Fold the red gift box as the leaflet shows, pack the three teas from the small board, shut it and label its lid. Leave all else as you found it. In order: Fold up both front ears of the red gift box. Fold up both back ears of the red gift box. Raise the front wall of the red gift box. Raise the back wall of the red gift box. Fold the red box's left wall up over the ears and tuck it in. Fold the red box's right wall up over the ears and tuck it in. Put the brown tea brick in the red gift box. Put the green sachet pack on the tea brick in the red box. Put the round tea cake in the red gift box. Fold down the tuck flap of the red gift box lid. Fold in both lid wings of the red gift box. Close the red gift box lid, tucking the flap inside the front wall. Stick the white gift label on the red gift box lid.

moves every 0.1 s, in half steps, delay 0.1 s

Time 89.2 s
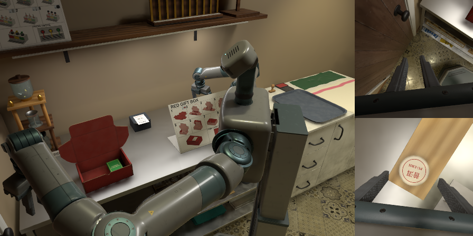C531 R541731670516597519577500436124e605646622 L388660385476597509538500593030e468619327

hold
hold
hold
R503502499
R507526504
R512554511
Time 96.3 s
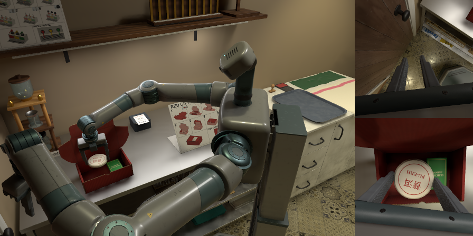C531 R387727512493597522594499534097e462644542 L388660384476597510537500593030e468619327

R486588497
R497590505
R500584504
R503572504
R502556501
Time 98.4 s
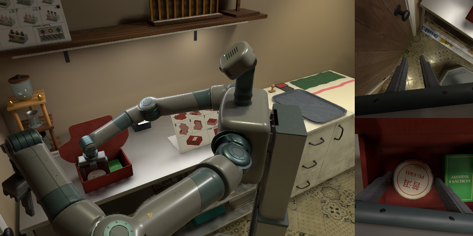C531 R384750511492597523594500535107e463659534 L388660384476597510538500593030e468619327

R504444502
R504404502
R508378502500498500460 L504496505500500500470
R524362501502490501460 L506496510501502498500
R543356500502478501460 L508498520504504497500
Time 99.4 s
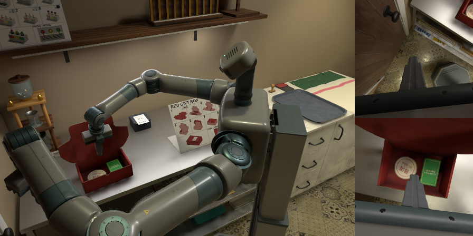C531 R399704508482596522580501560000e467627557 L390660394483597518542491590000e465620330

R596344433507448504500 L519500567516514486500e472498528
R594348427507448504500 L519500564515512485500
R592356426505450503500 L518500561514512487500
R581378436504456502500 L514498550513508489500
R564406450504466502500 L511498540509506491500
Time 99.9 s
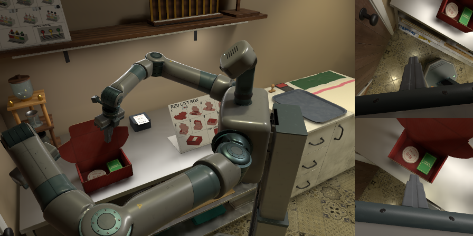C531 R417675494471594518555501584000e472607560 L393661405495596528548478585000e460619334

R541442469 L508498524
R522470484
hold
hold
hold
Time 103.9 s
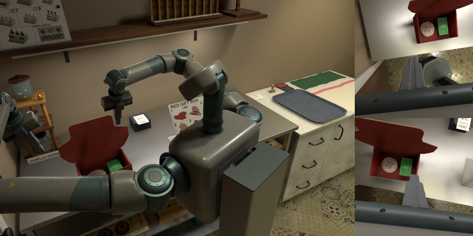C531 R423668517482594530586500551000e503605548 L357665460514595527585475546000e376625365

Re503526490 L504544500e499550506
Re504528488 L504548500e499554506
R503496499e502530488 L504552500e499558506
Re502530488 L503556499e499558506
Re502530488 L503558499e499560506
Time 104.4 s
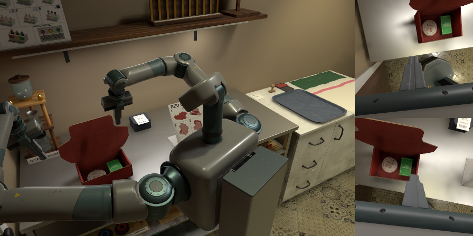C531 R423668517482594529586500551000e504610546 L357675460514595527585475546000e376635365

Re502532488 L503558499e499560506
Re501532485 L504558500e499560506
Re501534485 L504556502e499560506
Re501534485 L504556500e499560506
Re501534485 L503554499e499560506
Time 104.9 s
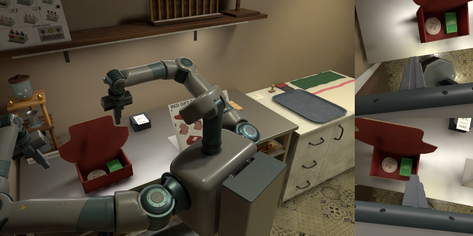C531 R423668517483594529586500551000e505616544 L357687460514595527585475546000e376647365

Re501532485 L503550499e499558506
R504500500e501530485 L503546499e499552506
Re500528487 L504542500e499546506
Re499524488 L504536500e499540506
Re497522489 L504530500e499534506
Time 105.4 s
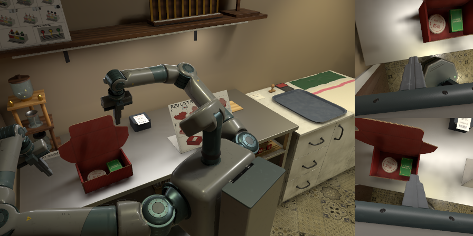C531 R423668517482594529586500551000e506621541 L357697460514595527585475546000e376657365

Re497518492 L502524501e499528506
R503500499 L502518501e499522506
L503512499
hold
R504500500
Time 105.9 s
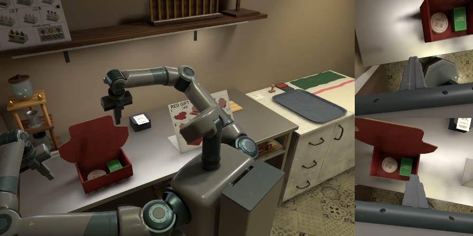C531 R423668517482594529586500551000e506623540 L357702460514595527585475546000e376661365

hold
hold
hold
R466502525e485492481 L481500537
R433502551500502500500e467498469 L456504576500502500500
R412504574e453508464 L428508620
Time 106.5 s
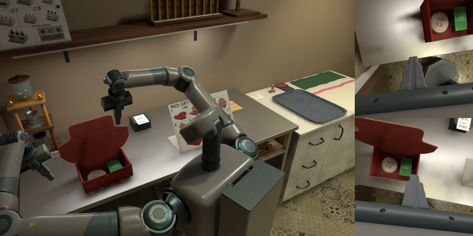C531 R421668518483594530586500551000e505622538 L356702462514595528585475546000e375660369

R413504585 L414514644
R427504588 L419514652
R440500588 L435512647501500503500
R451498585 L452508635
R461496579 L470508627
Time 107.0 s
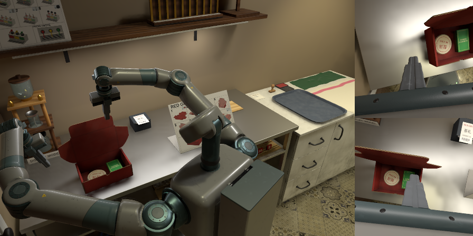C531 R405669534484594529586500550000e496626533 L340704489515595527585474545000e376659405

R470500566 L484506613
R481500544 L496504581
R492500523 L502502544501500503500
hold
R503496499
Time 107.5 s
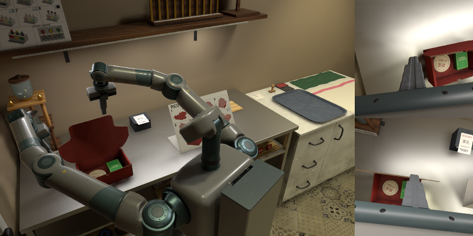C531 R399669545483594529586500550000e493629531 L336706507514595527586474545000e383659426

hold
hold
hold
hold
R506498501 L506498501
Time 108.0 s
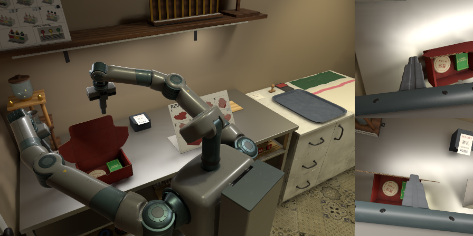C531 R399669545483594530586500550000e493629531 L336706507514595527586474545000e383659426

R506498501 L508498502
hold
hold
R504500502 L507498499
hold
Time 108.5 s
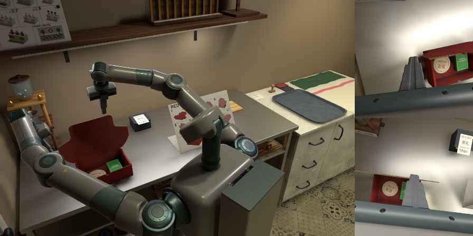C531 R399669545483594530586500550000e493629532 L337706508514595528586474545000e383659426

hold
hold
R500522500489500494500
R497542496480500490500
R505546482480500490500
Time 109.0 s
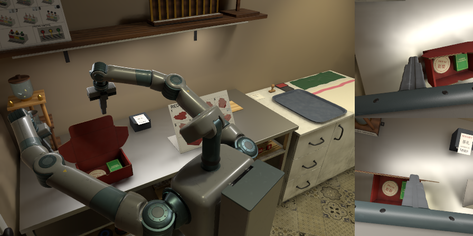C531 R399672545485595526586500550000e491631531 L337706507514595528586474545000e383659426

R518532466489500494500
R529516449505500503500
R535520442516500508500
R535530442516500508500
R533542445511500506500
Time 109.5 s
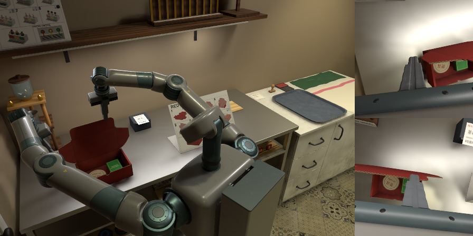C531 R403675536484595528587500550000e496630535 L337705507514595528586474545000e383659426

R530560450 L502502501
R526580459
R518600473
R511604483
R505592494
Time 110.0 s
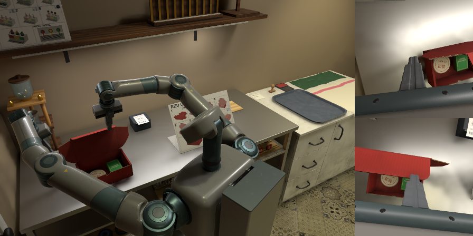C531 R408688529483594530587500550000e498634540 L337706508514595527586474545000e384659427

R504572502
R501514507
R499450511
R496400521
R499386533
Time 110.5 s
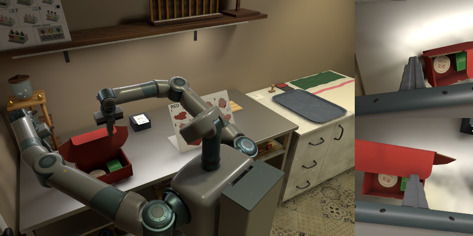C531 R407690530483594530586500550000e498635540 L337706508514595528586474545000e383659426

R531414552
R571452571499500502500e571480546 L507498499
R607492589492498503500 L508498502
R622518599482496504500 L512498504
R618546602467494508500
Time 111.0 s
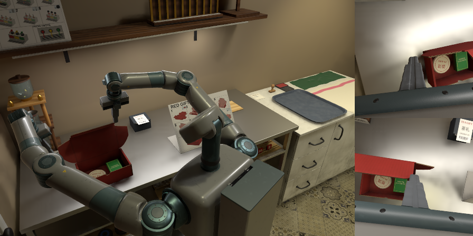C531 R419680544482595526586502551000e512632550 L337706508514595528586474545000e383659426

R601568596459492510500 L510498503
R565590579461492514500
R529604560471494517500 L508498502
R504606540483496516500 L507498499
R491596529491498513500
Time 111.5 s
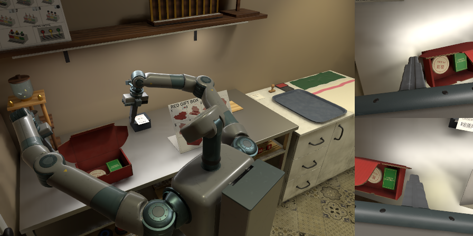C531 R431697559473596504582521552000e532649567 L338706509514595527586475545000e383659426

R491566518
hold
hold
hold
hold
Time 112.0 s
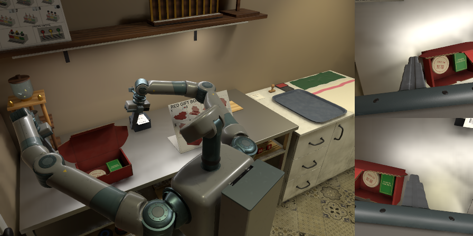C531 R429706562470595502581525552000e534656569 L338706509514595528586474545000e383659426

hold
hold
R501498498
R500498496 L503498495
Re495496497
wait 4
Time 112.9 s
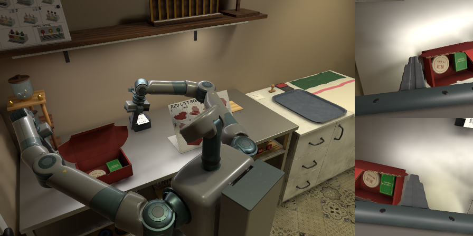C531 R429706561469595502581525552000e534655569 L338706508514595528586474545000e383659425

R496498495 L510498503
R489498492 L516498508
R482498486 L523498512e506496510
R480498483 L526500511500502500500
R488498476 L525498500
R501498469 L528498485
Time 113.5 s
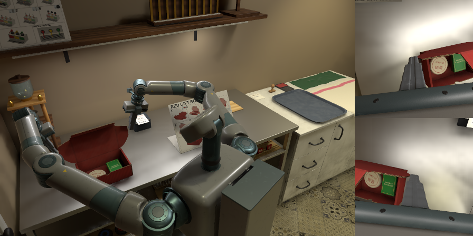C531 R426706560470595502581525552000e531654568 L341706510514595527586475544000e383658425

R511496458 L532496469
R513496444499500502500 L543496461
R507494429 L560496459
R497494419 L574494462
R477494414 L588494474e484500440
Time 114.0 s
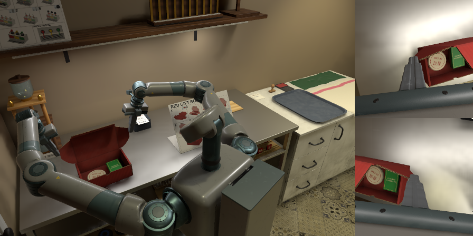C531 R428706551470595502582525552000e531653567 L347706504513595527586476545000e378659410

R464496418 L593496490
R451498429 L589498506
R454498449 L572498513
R496500491 L512500502
R541498537499502502500e543502518 L451498486
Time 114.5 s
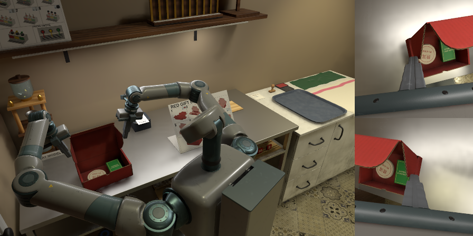C531 R421705537470595502582525552000e521652563 L363705503514595527586475544000e377658405

R568490581499508502500 L401490487500492500500
R563482605499514502500 L385482503500486500500
R519484602500514500500 L408482542500486500500
R471492586 L447490572
R430498540 L505498581e539492602
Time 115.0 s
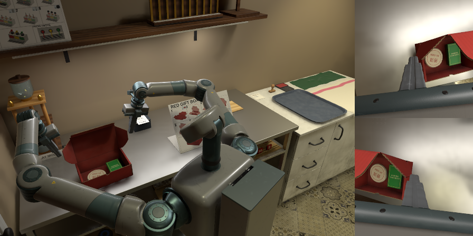C531 R429703553469595503585526547000e531652567 L346703505513595528583474549000e380658417

R412500495 L551500571
R423496462 L570496548
R442494452 L570494525
R460496459 L556494513
R468498470 L545496512
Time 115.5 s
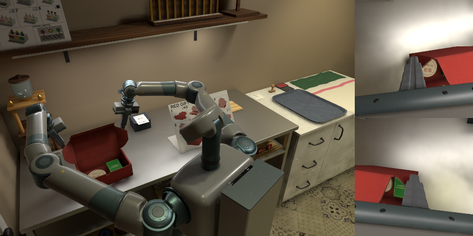C531 R415703552470595504585525546000e518652561 L353703516512595528583475550000e382657421

R478498482 L532498512
hold
hold
hold
hold
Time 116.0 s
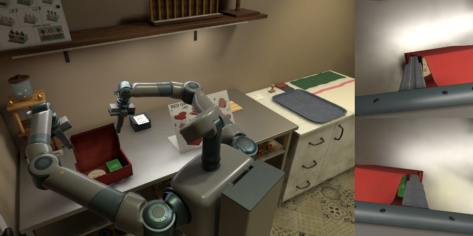C531 R412703549471595504586524546000e515651560 L357703517512595528583475550000e382657421

R498504490 L513502500
R502506483 L517506493
R512510468 L525510477
R521514450 L536514458
R531524433 L546524443e475514431
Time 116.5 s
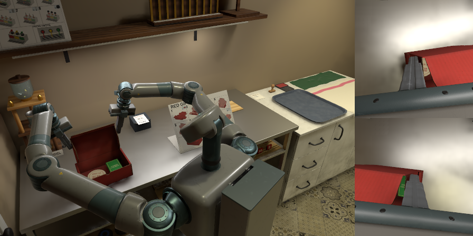C531 R413703547470595505586524546000e516651561 L358704515511595528583476551000e380657416

R536534422 L551534432
R536546417 L553546428
R534556421e509518509 L551558432
R532568426 L548568439
R527576435 L544576446
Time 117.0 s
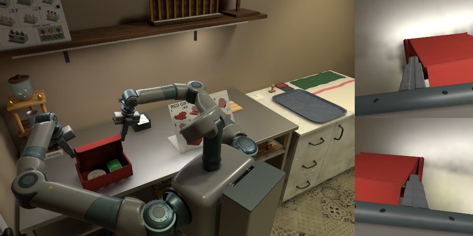C531 R421710534470595506586524545000e519652562 L366710502510595529583476551000e375661399

R522584444 L538584457
R519584458 L527582465e492538460
R528550485 L500550470
R542504511 L471506478
R543446520492496494500 L449456507503506495500
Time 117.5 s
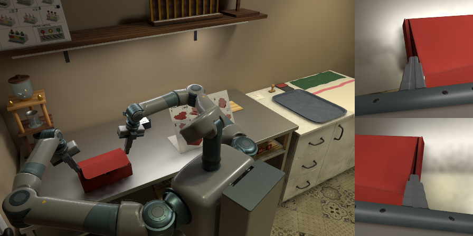C531 R426723526470595505585524546000e521658565 L370724493512595528583475550000e373667390

R539402516487494486500 L442422538506508489500
R528370503482490477500 L444404568510514485500
R517358493480488474500e475430469 L452404583511514483500
R497370476484490478500e456434459 L486418583509512487500
R476392456 L527436577
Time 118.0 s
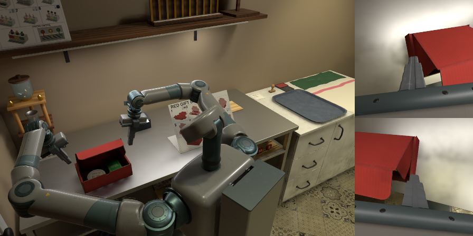C531 R431704529481598495586519548000e522647562 L358709503522592532584466543000e376663406

R444422430 L571458575e522476570
R417446409 L600474577e520482562
R400474398501500498500 L617492574e518488552
R397500399502500496500 L623506566e514500546
R410516413502500496500 L613512552e511502535
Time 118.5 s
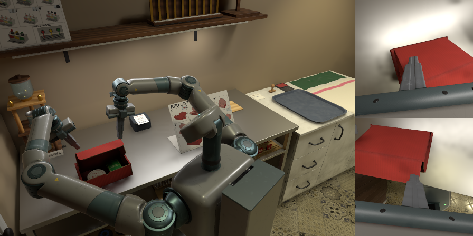C531 R418691514486599492586516549000e503640548 L373703518524591532584463541000e380659416

R428520431502500496500 L593510537e509504527
R456516455 L561506521e506504519
L536502510e503504515
hold
hold
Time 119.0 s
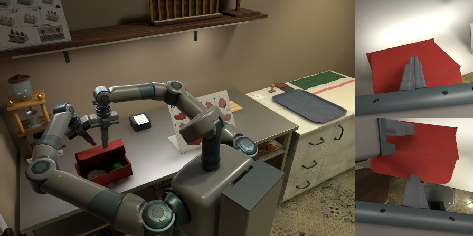C531 R406694503488599493586514549000e493641539 L387705524524591533584463541000e380659419

hold
hold
hold
hold
L502498501
hold
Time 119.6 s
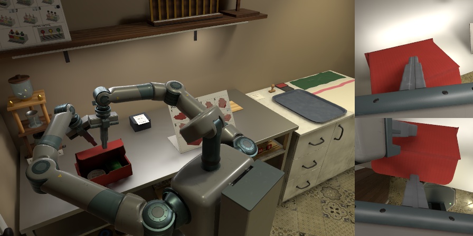C531 R406694503488599493586514549000e493641539 L387705524524591533584463541000e380659419

R504498500
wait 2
R503508499 L505502496
R504522497 L506506488
R505538496500498500500 L507514481500498500500
R505552496502498501500 L510516476
R504560497507498504500 L512518477
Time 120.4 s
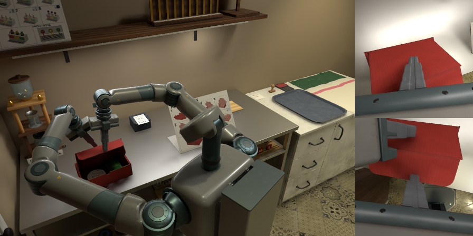C531 R406699502488599493586514550000e492643540 L388707522524591533583463541000e379660416

R503566499514502507500 L516516479
R501568503519502512500 L515516481
R499570506522504514500 L515516481
R497570510526504516500 L515518481
R495570513527504517500 L516522479
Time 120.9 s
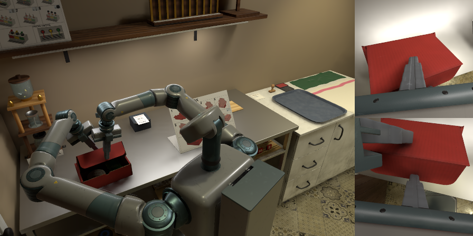C531 R406712502481598505585514550000e493647542 L390710518524591533583463541000e378662412

R496570512523504512500 L515530476
R498570508516502508500 L516536474
R504570500509502505500 L517542475e492518480
R509564491 L517544475
R516544479e492516498 L516544479
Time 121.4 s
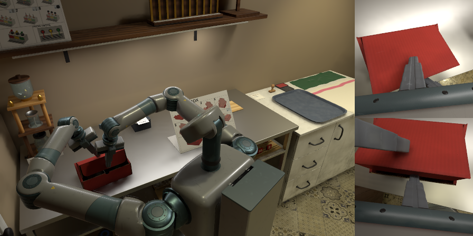C531 R406726503476596515585514550000e491651542 L392717514524591533583463541000e376666407

R524518467 L514542482
R535494464 L513544484
R549478467 L511546488
R567462481 L509548491
R581454495 L508548493
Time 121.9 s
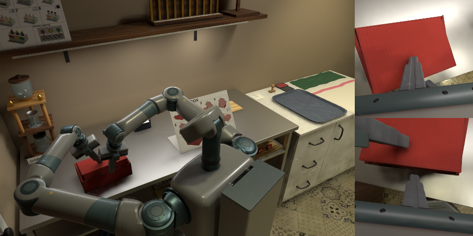C531 R412727497475596516585514550000e492649542 L394726511524591533583463541000e375670404

R579456508 L506546497
R570462509 L504538497
R545476508 L504526497
R527486505 L503514499
hold
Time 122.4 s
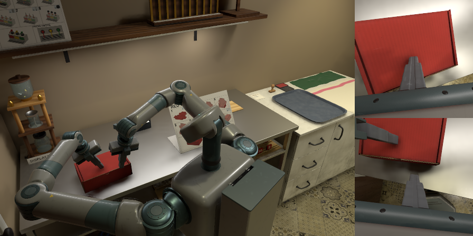C531 R424720498475596516585514550000e500644547 L394732511524591534583463541000e374673403

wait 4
R502498501
hold
hold
R526494516 L503482499
R549490532500498500530 L503460499499500502536e503476504
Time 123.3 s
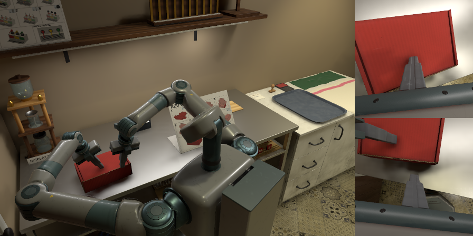C531 R425720498475596516585514550000e501643548 L394732511524591533583463541000e375673403

R563486562507492495500 L498448499
R564486585517484489500e558484532 L493446501499500502500
R547488617532470478500e539478516 L482456500498498504500
R530492642546458468500 L469464499
R514494663557450460500 L459472501497498505500
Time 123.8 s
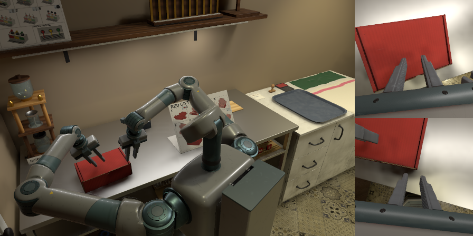C531 R435718516481595526578499562030e511640553 L392723511523592532584465542036e375668404

R508494671563444456500 L452474502497498505500
R502492677566442455500 L445476501496498507500
R503492680566442455500 L439476500495498509500
R505496681561446457500e506492501 L435478500495498509500
R510502679556450462500 L429480502494498511500
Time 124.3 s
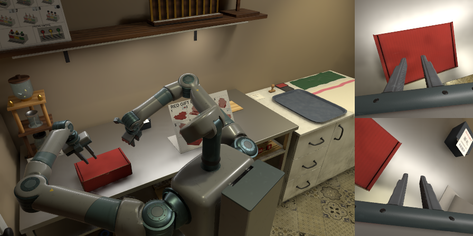C531 R435718550491581558544451575030e511637552 L380719511519593530584469544036e376665406

R515510684552452464500 L428482501494498511500
R518520687552452464500 L427482502494498511500
R519528688552452464500 L430484500495498509500
R518536685552452464500 L434486502495498509500
R517538671551454468500e540562544 L442490499496498507500
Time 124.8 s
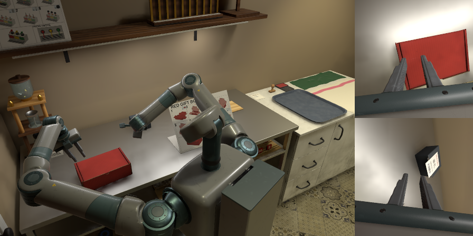C531 R437722587486559579505421560030e518640557 L366716511513595527585476546036e377663410

R514536654544460471500e540566544 L451490499496498507500e510488528
R514530620536468478500 L464492499497498505500
R510522589526476484500 L476494499497498505500
R507514551516484490500 L488496498
hold
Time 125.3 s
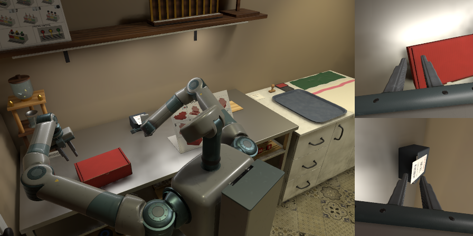C531 R439728610476543587482410539030e524649563 L358715511509596525586479547036e378661413

hold
L501498498
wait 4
R502498496
hold
hold
R496506516
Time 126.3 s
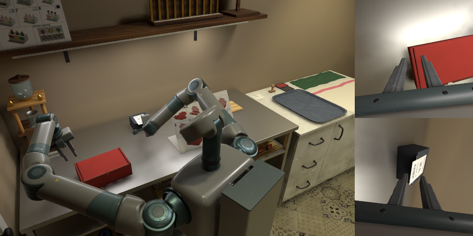C531 R439728611475542587480409538030e524649564 L358715511509596525586480547036e378661413

R490516536
R487524552
R485526555500502500495
R489516539
R493508521502500501495
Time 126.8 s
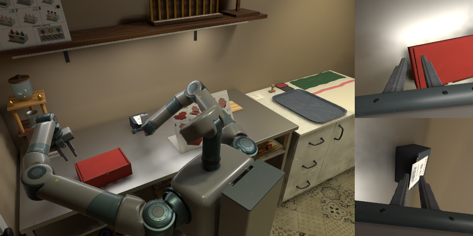C531 R436732620475542587480410538025e522654564 L358715511509596525586480547036e378661413

hold
R502498501499500502495
R503498499499500502500
R503498499500500500495
hold
